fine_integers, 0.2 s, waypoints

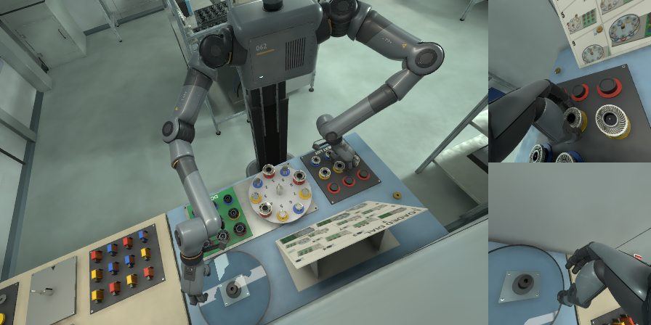R 696 -450 122, 0 1 -100, 90 -43 -1, 46, tips 16 16 124, 26 77 124, 6 78 125, -13 40 66. L 367 189 1, 0 0 -100, -76 -65 0, 41, tips 17 -16 124, 26 -73 125, 6 -74 125, -13 -40 67. Base. Camera 829 -240 932, -55 2 -83, 24 96 -14
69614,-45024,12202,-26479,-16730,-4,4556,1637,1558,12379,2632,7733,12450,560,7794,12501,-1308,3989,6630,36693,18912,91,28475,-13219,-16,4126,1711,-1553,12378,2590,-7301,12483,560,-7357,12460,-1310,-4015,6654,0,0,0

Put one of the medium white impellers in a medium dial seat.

69570,-45098,12130,-26479,-16731,-8,4637,1648,1490,12378,2586,7750,12448,560,7831,12495,-1331,4003,6560,36888,18280,1969,28475,-13221,-17,2429,1809,-3014,12175,2492,-6612,12342,560,-6531,12241,-1315,-4019,6144,-15,-2,5
